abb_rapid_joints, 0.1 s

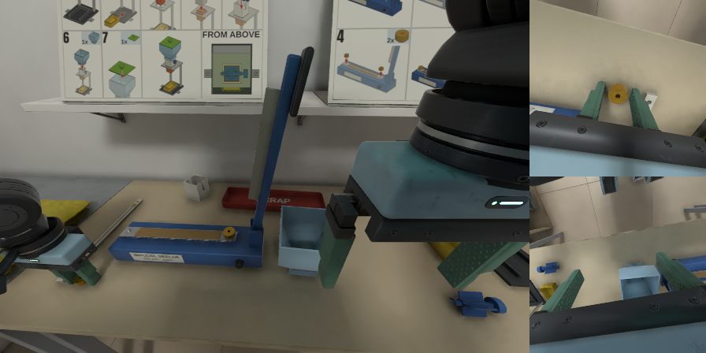R joints 156 35 -75 122 -53 102 -86, 345 -120 988, 0 0 -100, 0 100 0, 110. L joints 140 76 -105 117 91 -86 37, 456 393 762, 1 0 -100, 6 100 0, 38. Torso joints 234. Base. Camera 255 0 1153, 84 0 -54, 0 -100 0
T_ROB_R: MoveAbsJ [156.1,34.7,-75.5,122.1,-52.7,101.6,-85.6], vmax, fine, tool0;
T_ROB_R: g_MoveTo 110.0;
T_ROB_L: MoveAbsJ [140.4,76.3,-104.8,117.1,91.3,-86.3,37.1], vmax, fine, tool0;
T_ROB_L: g_MoveTo 37.8;
Set_torso [233.7];
Set_base [0.0,0.0,0.0];

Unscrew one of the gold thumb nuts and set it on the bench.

T_ROB_R: MoveAbsJ [156.0,34.8,-75.6,122.2,-52.9,101.5,-85.6], vmax, fine, tool0;
T_ROB_L: MoveAbsJ [141.1,76.2,-105.1,117.1,91.6,-86.6,37.1], vmax, fine, tool0;
Set_torso [235.1];
